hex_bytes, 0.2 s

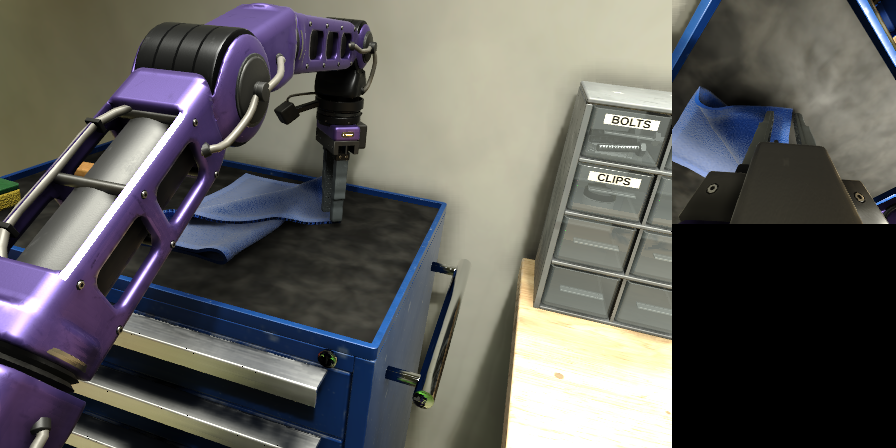R 21 323 801, 1 100 0, 34 -1 -94, 29. Camera 1304, 3 40 92, 100 -8 0

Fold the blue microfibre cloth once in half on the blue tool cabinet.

7FF80382783E7F0802A2B
